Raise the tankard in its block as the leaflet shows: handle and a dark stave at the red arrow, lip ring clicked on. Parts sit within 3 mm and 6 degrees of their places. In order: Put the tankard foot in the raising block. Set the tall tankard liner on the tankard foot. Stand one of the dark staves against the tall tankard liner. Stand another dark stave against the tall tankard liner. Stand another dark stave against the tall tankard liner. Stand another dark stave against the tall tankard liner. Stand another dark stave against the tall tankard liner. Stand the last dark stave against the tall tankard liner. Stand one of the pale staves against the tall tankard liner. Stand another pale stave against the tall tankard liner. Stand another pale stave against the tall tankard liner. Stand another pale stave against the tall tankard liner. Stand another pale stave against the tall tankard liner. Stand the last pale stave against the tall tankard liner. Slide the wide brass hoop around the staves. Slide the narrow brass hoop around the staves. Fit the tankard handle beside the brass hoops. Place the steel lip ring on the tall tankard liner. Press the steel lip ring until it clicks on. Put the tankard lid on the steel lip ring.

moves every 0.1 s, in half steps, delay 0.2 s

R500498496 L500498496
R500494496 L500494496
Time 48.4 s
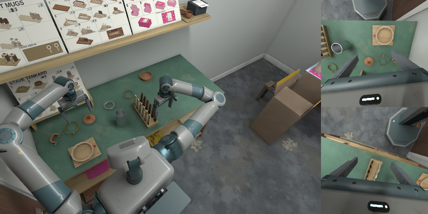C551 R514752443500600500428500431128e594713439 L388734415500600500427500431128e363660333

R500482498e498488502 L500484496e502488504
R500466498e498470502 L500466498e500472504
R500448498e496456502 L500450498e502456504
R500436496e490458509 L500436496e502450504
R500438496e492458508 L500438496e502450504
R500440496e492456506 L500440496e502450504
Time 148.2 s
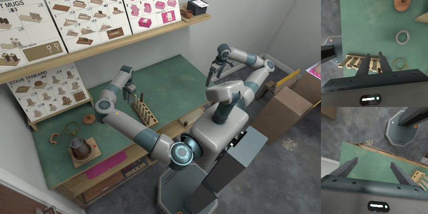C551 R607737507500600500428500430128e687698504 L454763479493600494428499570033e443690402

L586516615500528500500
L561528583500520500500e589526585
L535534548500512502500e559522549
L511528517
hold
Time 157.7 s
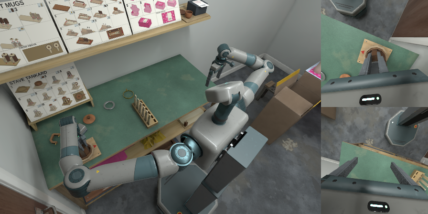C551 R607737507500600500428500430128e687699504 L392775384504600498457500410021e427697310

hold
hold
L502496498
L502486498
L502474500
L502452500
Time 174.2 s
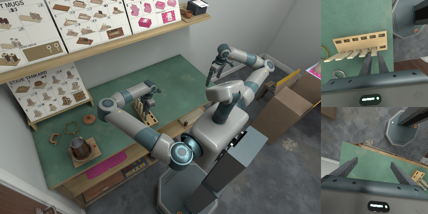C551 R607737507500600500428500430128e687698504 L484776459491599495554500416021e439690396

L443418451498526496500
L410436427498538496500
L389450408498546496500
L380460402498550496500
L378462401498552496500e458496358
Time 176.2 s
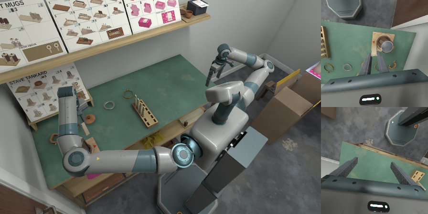C551 R607737507500600500428500430128e687698504 L388736402500600501429501429021e425683328

L444522499500518504500
L476520501
L494512500
hold
hold
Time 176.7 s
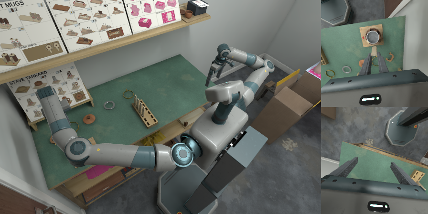C551 R607737507500600500428500430128e687698504 L371738402499600501418500443021e424684335

hold
hold
hold
hold
L504498500
hold
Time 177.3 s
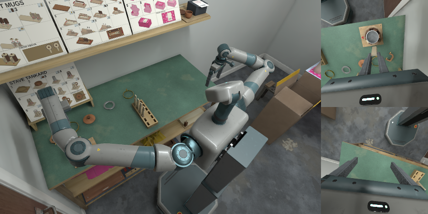C551 R607737507500600500428500430128e687698504 L371738402499600501418500443021e424684335

hold
hold
L502514498500502500500
L502534498
L502564498
L502586498500500498500
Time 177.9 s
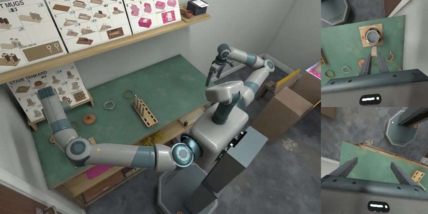C551 R607737507500600500428500430128e687698504 L371740402499600501418500443021e424685334

L502602496498500498500e494542504
L502604496498500498500e494540508
L502598498498500498500
L502586498
L504566496
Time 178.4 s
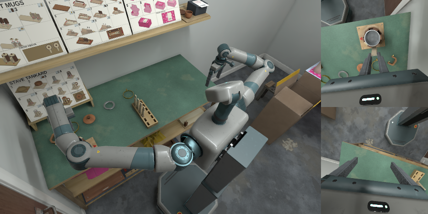C551 R607737507500600500428500430128e687698504 L371759402500600500417500444021e423693334

L504544494
L504528494
L504522496
L502520498
L502520498
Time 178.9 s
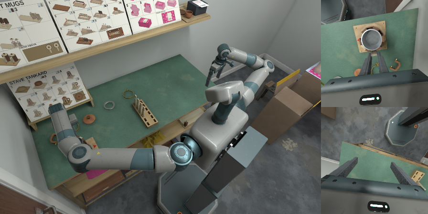C551 R607737507500600500428500430128e687698504 L372772401501600500417501444021e423698334

L502514498
hold
L502500498
hold
hold
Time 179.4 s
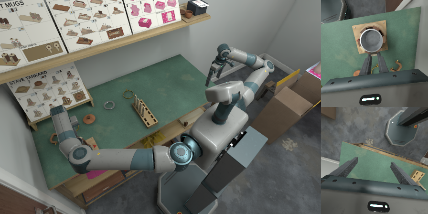C551 R607737507500600500428500430128e687698504 L372775401501600500417501444021e423700334

L500498498500500500510
L500498498500500500508
hold
L502498500
L502492500
L502482500
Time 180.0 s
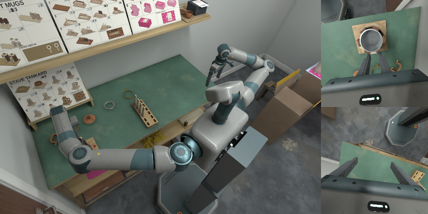C551 R607737507500600500428500430128e687698504 L372775401501600500417501444029e423700334

L502462500
L500442500
L519434513500508500500e500470508
L552442533500524500500e500468508
L593460557498540502504
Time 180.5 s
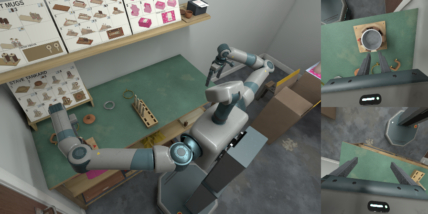C551 R607737507500600500428500430128e687698504 L372767402501600500417500444029e423696334

L622480573498552502500
L637492585498556502500
L643498588498560502500e498496544
L645500588496560502500e499494560
L645500588496562500500e502488568
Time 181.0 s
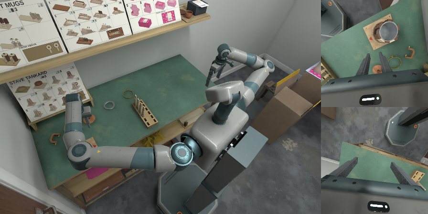C551 R607737507500600500428500430128e687698504 L396762417498600499403498477033e423693337

L645500588496560500500e504490580
Re494506504 L643500588498560500500e507492590
L645500588496560500500e512494602
L643500588496562500500e516498609
L645502586496560500500e522498615
